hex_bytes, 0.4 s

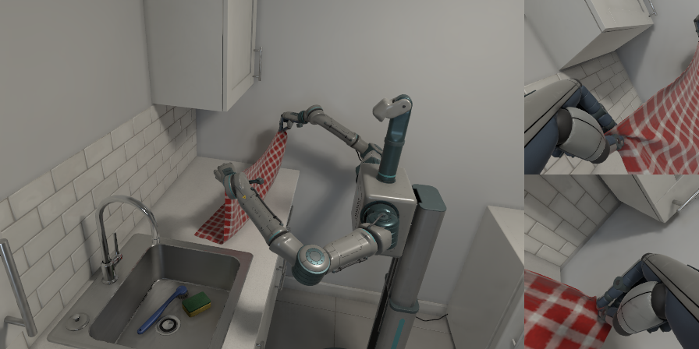R 135 681 1798, -33 88 33, -69 -46 55, 0, tips 17 42 123, 26 49 119, 7 49 124, -8 28 65, -17 31 56. L -84 685 1240, -4 80 60, 40 57 -72, 0, tips 14 -40 123, 18 -50 120, 6 -50 124, -8 -29 64, -17 -31 56. Camera 1881, 2 47 88, 100 -5 0

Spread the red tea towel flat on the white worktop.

7314C09449F079E866FFF800800800800800800800800800800800800800800800987B139926439D1948FF7800800800800800800800800800800800800800800800
